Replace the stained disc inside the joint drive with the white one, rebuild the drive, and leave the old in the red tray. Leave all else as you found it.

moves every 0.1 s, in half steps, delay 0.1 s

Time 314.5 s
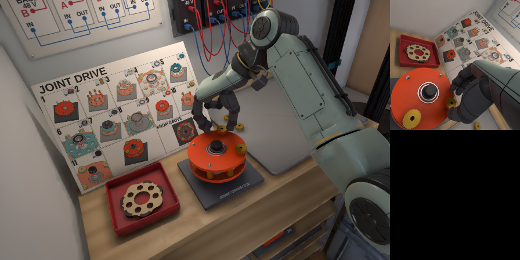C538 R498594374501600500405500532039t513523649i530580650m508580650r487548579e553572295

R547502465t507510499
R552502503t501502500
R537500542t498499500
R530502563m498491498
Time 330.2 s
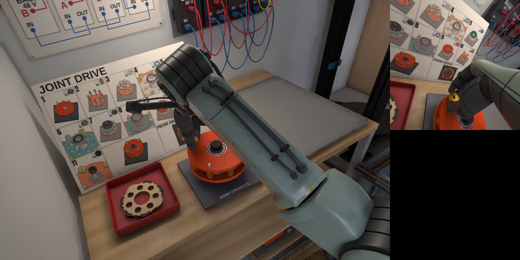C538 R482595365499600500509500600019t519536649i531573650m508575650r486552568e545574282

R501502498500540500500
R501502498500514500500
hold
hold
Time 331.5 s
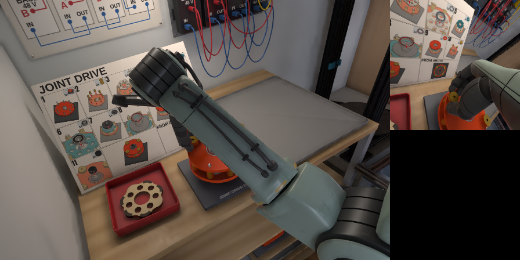C538 R482595365500600500532500595026t518533649i532577650m508579650r486552568e538572285

Ri499503500r501497508
R494498500m500500499r500499507
R469498492i500499500m500499499r500500505
R449500483t501500500r500500503
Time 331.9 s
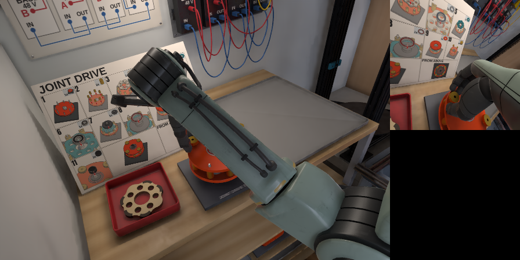C538 R481595365500600500532500595031t519532649i530581650m508582650r486549577e538572285

R479500480
R527502475m500492498r500500501
R558502473m499489498
R562502479m498483497
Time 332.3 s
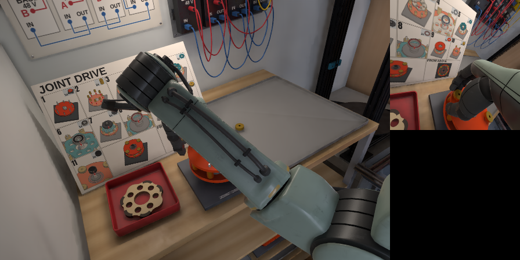C538 R480595362500600501532499595037t520532649i531583650m509593652r487549579e537572284

R549502516i498492499m499483496
R525502553i497487498m500496499
R489500551m500503501
R463502528i500500499m500505501
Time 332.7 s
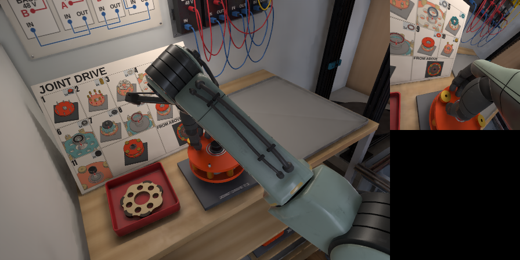C538 R488595367499600500532500595028t519530649i530579650m508576649r487549580e542573284

R452500518i501502500
R449498514t510508500m500502500
R453498484t509513499
R465500448
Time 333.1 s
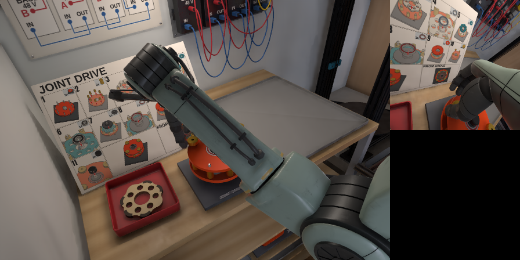C538 R478595370500600500532500595032t520530649i531581650m508581650r487549580e535570289

R505498447t499501500
R541498465t498498500
R561502474m499492498
R563504481m498484496
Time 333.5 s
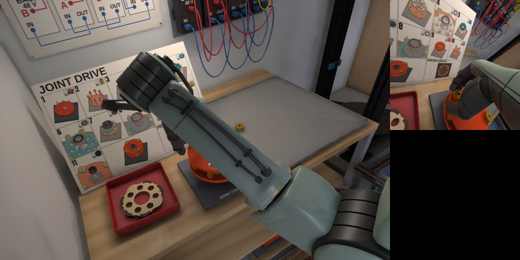C538 R480595362499600501532499595037t520532649i532583650m509594653r487549580e537572284

R549504516i497493499m499485496
R525502552i496487498m500496499
R489500551m500502501
R463502530i500499500
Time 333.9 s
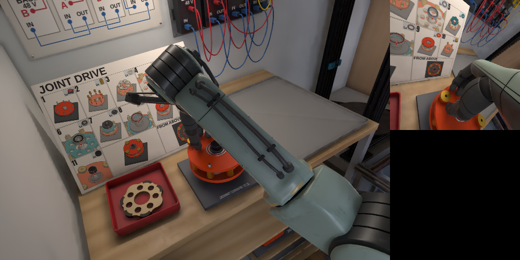C538 R488595367499600500532500595029t519531649i530579649m508578649r487549580e542573284

R451500520i501502501
R451498515t509508500
R454498485t509513499
R467500447t503507499
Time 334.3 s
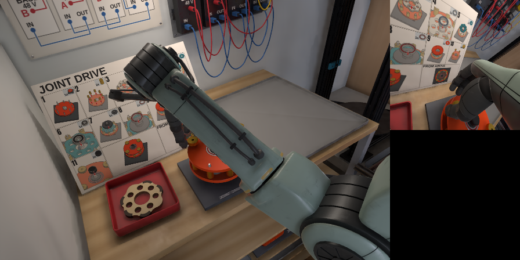C538 R478595370500600500532500595032t519530649i531581650m508580650r487549580e535570289

R503500446t500501500
R539498465t498498500
R561502474
R563504481m497484496
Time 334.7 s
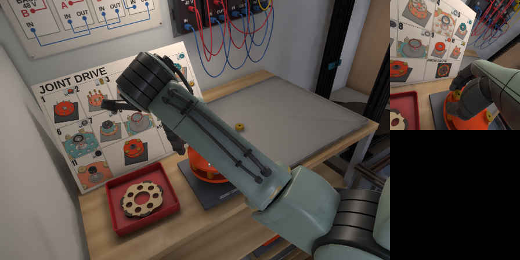C538 R480595361499600501532499595037t520532648i532583651m510594653r487549580e537572284

R549504516i497493498m499484495
R527502553i497487498m500496499
R491500552m500502501
R463502530i500499500
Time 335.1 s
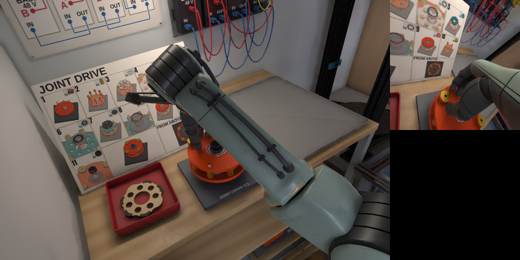C538 R488595367499600500532500595029t519531648i530580650m508577649r487549580e542573284

R451500520i500502500
R449498514t510508500
R453498484t509513499
R465500448
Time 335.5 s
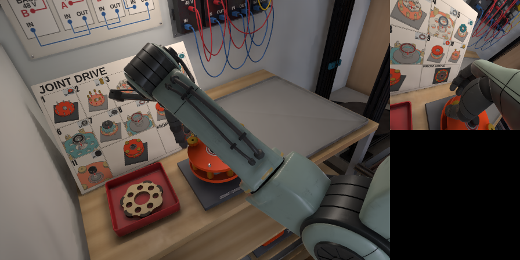C538 R478595370500600500532500595032t520530649i530581650m508580650r487549580e535570289

R505500447t500501500
R541498465t498499500
R561502474t498498500
R563504481m498484496
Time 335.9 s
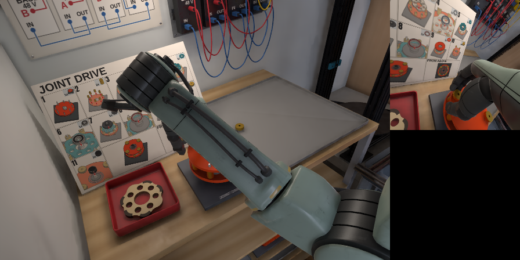C538 R480595362499600501532499595037t520533648i531583650m509593653r487549580e537572284

R549504516i498492499m499485496
R525502552i498487499m500496499
R489500551i499495499m500502500
R463502528i500499500m501504501
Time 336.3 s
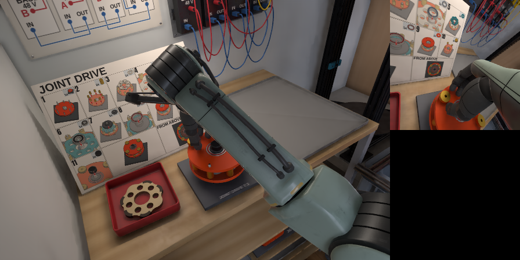C538 R488595367499600500532500595029t519531648i531579650m508577649r487549580e542573284

R451500520i500502500
R450498517t509508500
R454498485t509513499
R467500447t504508500
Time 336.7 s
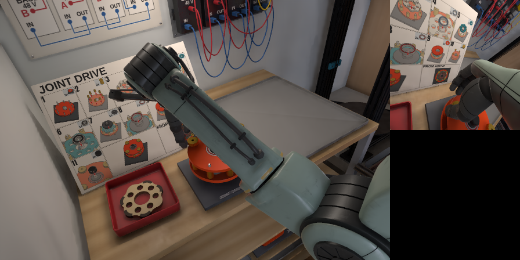C538 R478595370500600500532500595032t519530649i531581650m509581650r487549580e535570289

R505500447t500501500
R539498465t498498500
R561502474m498492498
R563504483m497484496
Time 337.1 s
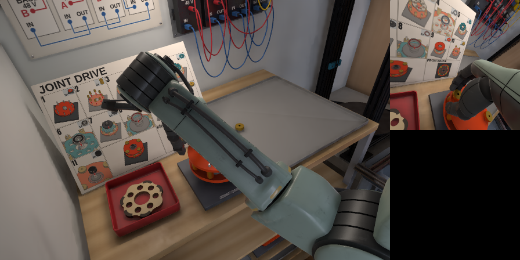C538 R480594361499600501532499595037t520532648i531583650m510594653r487549580e537572284

R549504516i498492499m498484496
R525502551i497488498m499496499
R491500552i499494499m500502501
R463502530i500499500
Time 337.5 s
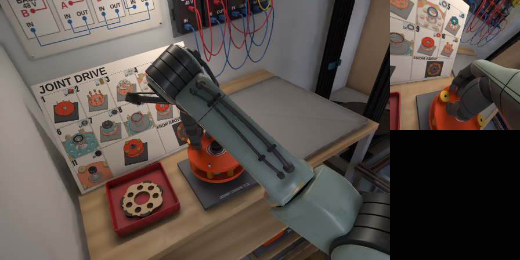C538 R488595367499600500532500595028t519531648i530580650m507577649r487549580e542573284

R451500520i501501500
R449498515t510508500
R453498484t510513499i500501500
R467502449t504508499
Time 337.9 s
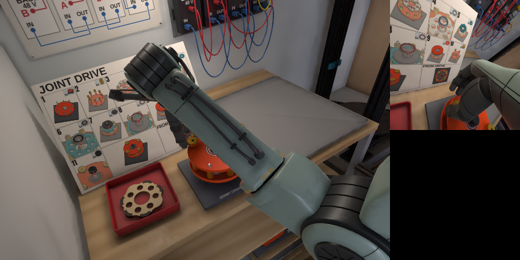C538 R478595370500600500532500595031t520530649i531580650m508580650r487549580e535570289

R505500447t500501500
R541498465t498498500
R561502474
R561502480m498484496
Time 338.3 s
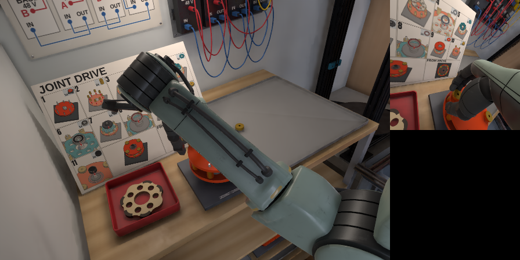C538 R480595362499600501532499595037t521532648i532583650m509593653r487549580e537572284

R547504516m499486496
R529504552i497487498m500497499
R511500548m500502500
Ri500499500m501503501
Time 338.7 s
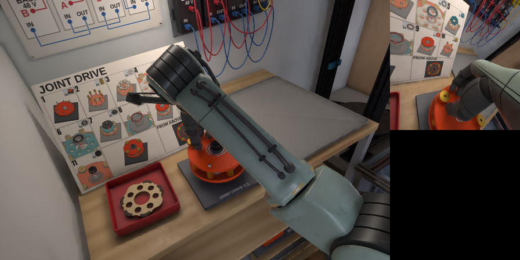C538 R489595367499600500532500595028t520531648i530579649m508578649r487549580e542573284

R501500503i500502501
Rm500501501
R497500501t502503500i500501500
R477502505
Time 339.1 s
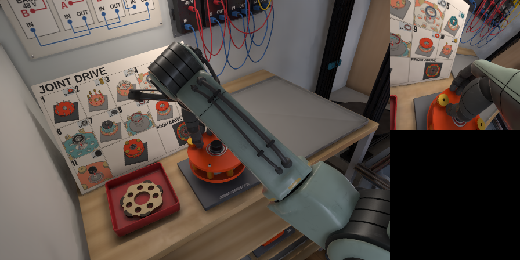C538 R489595368500600500532500595031t519530648i530580650m508581650r487549580e542573285

R459502509t502503501
R448500516
R446502518t511507500
R451502488t512513499
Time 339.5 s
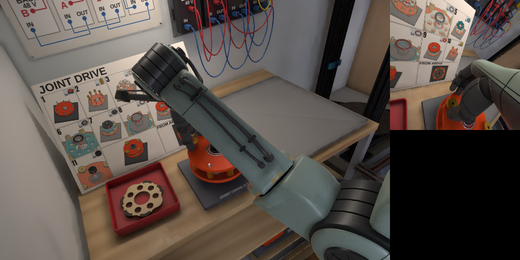C538 R481595369500600500532500595038t515523650i530580650m508581650r487549580e537571288

R467500449
R506498445t499500500
R541498465t497497500
R561502474t497497500m498492497
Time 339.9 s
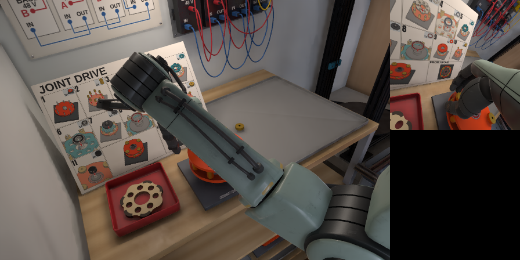C538 R477595362499600501532499595033t522534649i530580650m510592653r487549580e535571286

R561502482m498484496
R549504516m499485496
R525502552t499500500i498487498m500497499
R489500551i499495499m500502501
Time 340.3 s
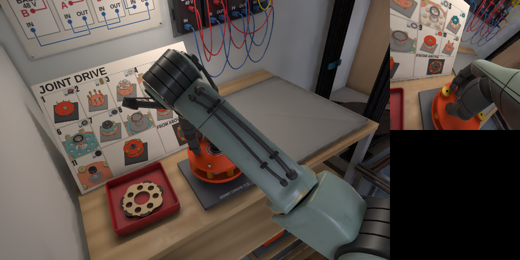C538 R488595364499600500532500595029t520532649i531582650m508577649r487549580e543573282

R463502530i500499500
R451500520i500502501
R449498515t511507500
R450498485t514512499i500501500
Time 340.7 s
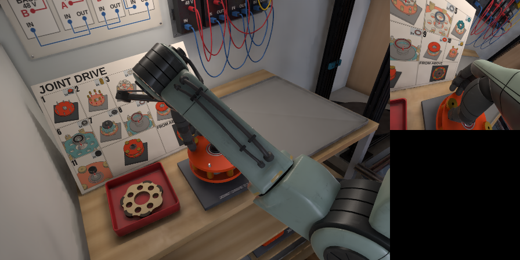C538 R481595369500600500532500595040t512522649i530580650m508580650r487549580e537571288

R464502450t507510499
R505500447t500501500
R541498465
R562502472t497498500
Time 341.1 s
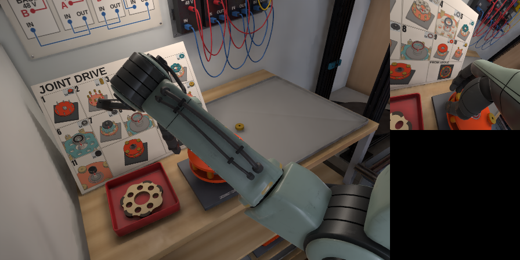C538 R477595362499600501531499595034t522533649i530581650m511591653r487549580e535571286

R563502481m498484496
R556506516m499483495
R529506552i497488498m500495498
R491502552m500502500
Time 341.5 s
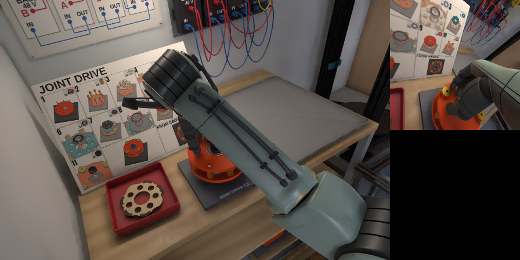C538 R488595364499600501532500595029t520532648i531582650m508577649r487549580e543573282

R463502530i500499500m500504501
R451500520
R450498517t511504500i500504500m500504501
R462496500t512509499i500504500
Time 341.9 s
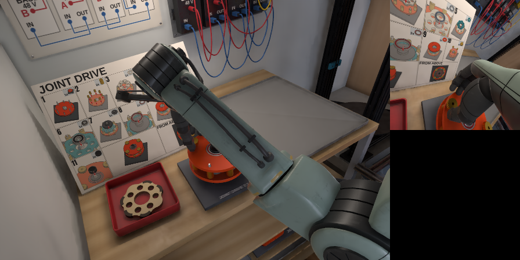C538 R481595369500600500532500595040t514521649i531580650m508581649r487549580e537571288

R482498477t506507499
R514498471t500501500
R537498477500496500500t498499500
R530500487500474500500
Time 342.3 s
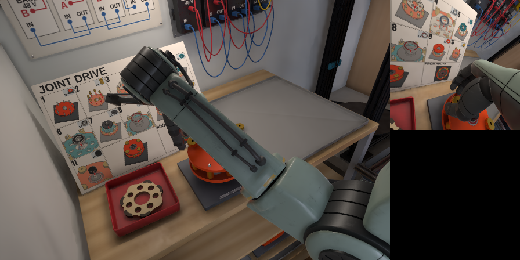C538 R480595366500600500532500595034t522530648i531584650m508583650r487549580e536571287

R509500497500450500500t498499500
R501500503500440500500
R499500502500438500500
R501500498500438500500
